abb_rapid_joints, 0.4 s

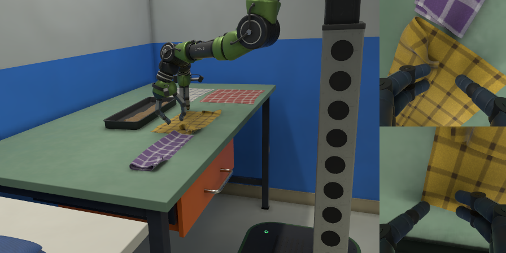R joints -23 11 67 -41 -83 -80, 506 -115 838, 0 0 -100, -35 94 0, 32, tips 0 -25 145, 12 24 147, -12 24 147. L joints -16 0 85 -19 -66 -135, 448 132 848, -24 -8 -97, 87 42 -25, 32, tips 0 25 146, 12 -24 147, -12 -24 146. Torso joints 789. Base. Camera -120 1336 1204, 37 -88 -28, -93 -37 -5
T_ROB_R: MoveAbsJ [-23.4,11.0,66.9,-40.6,-82.8,-79.7], vmax, fine, tool0;
T_ROB_R: g_MoveTo 32.3;
T_ROB_R: Set_thumb [0.0,-25.4,145.3];
T_ROB_R: Set_index [11.5,23.9,146.6];
T_ROB_R: Set_middle [-11.5,24.1,146.6];
T_ROB_L: MoveAbsJ [-15.7,-0.5,84.5,-19.1,-66.2,-134.7], vmax, fine, tool0;
T_ROB_L: g_MoveTo 32.2;
T_ROB_L: Set_thumb [0.0,25.2,145.5];
T_ROB_L: Set_index [11.5,-23.9,146.6];
T_ROB_L: Set_middle [-11.5,-24.3,146.4];
Set_torso [788.8];
Set_base [0.0,0.0,0.0];

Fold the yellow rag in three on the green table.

T_ROB_R: g_MoveTo 32.6;
T_ROB_R: Set_thumb [0.0,-25.7,145.4];
T_ROB_R: Set_index [11.5,23.5,146.5];
T_ROB_R: Set_middle [-11.5,24.8,146.6];
T_ROB_L: MoveAbsJ [-14.5,-0.8,83.8,-12.1,-64.1,-146.5], vmax, fine, tool0;
T_ROB_L: g_MoveTo 32.6;
T_ROB_L: Set_thumb [0.0,25.3,145.4];
T_ROB_L: Set_index [11.5,-24.0,146.5];
T_ROB_L: Set_middle [-11.5,-25.2,146.7];
Set_base [-0.1,0.0,0.0];
